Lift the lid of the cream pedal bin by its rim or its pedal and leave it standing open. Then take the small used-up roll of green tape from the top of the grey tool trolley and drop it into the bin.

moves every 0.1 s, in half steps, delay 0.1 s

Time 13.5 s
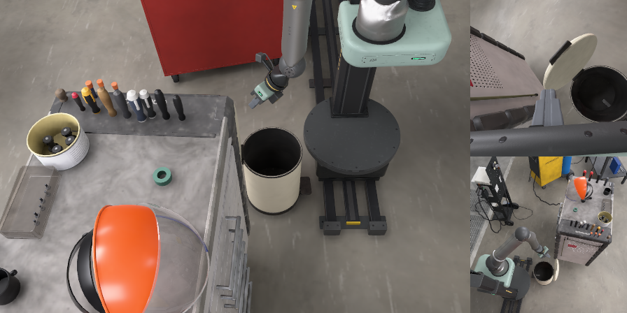C556 R487773482446584508559532575000e533636493

R531422437494488499500
R530422435496488500500
R528422435498486500500
R524424432498484500500
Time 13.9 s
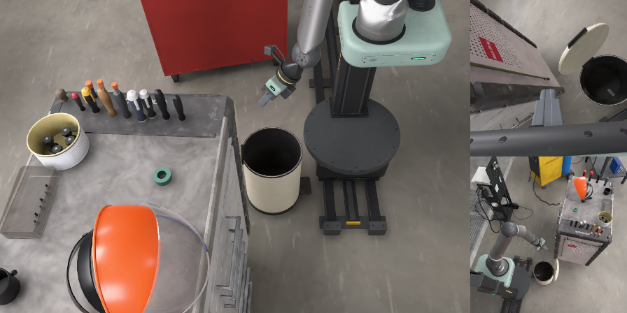C556 R494757470446584500553534577000e551623495

R522424430500484500500e551472530
R518424430502484502500
R514424429502482502500
R511424427502480500500
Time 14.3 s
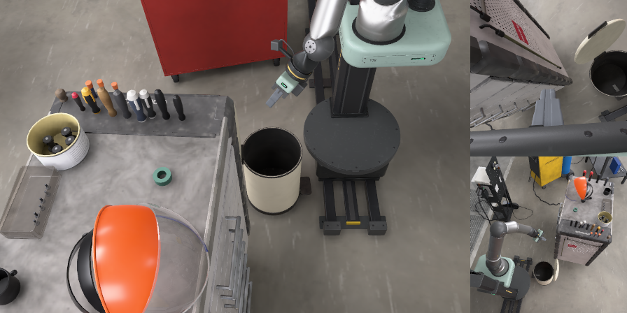C556 R500738452445583492542535584000e563616501

R503424426502480502500
R497426425504480502540
R489428424506478503540
R479430425507476505540
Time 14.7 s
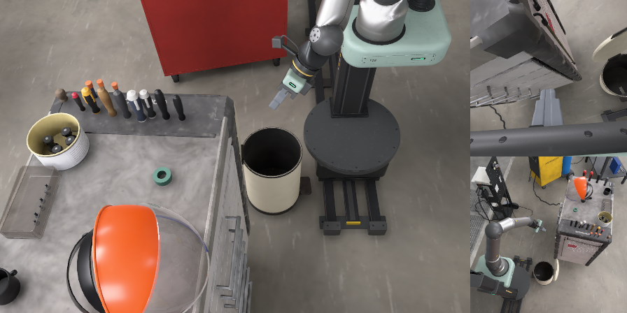C556 R502723438446583486530534589000e567614504

R466434426507476507540
R456438426507476507535
R444446431509474507500
R435452434509472507500
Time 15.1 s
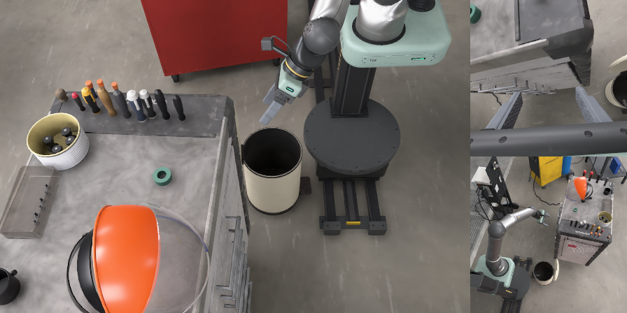C556 R496707421446582481512530595076e563616502

R425458439511472507500
R418464442511470509500
R413472448513470512500e435544474
R411478453515470514500
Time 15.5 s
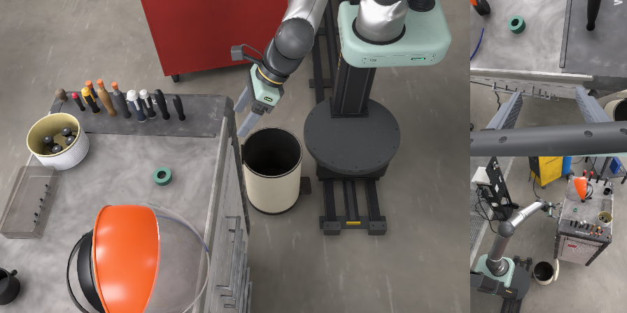C556 R479696405446581476487520597076e551623495

R408484457515470514500
R410486461515470514500
R421490469513474512500
R440492477511480509500
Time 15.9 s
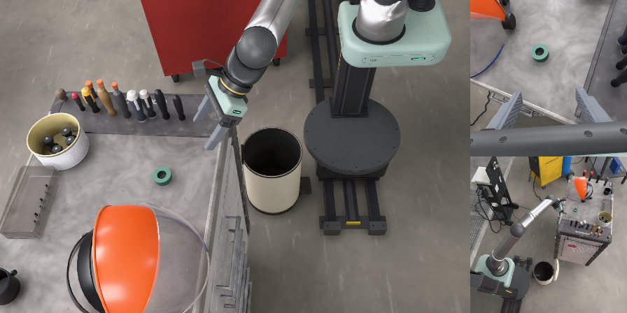C556 R459692395444579473464507593076e537635488

R467496486505488507500
hold
hold
hold
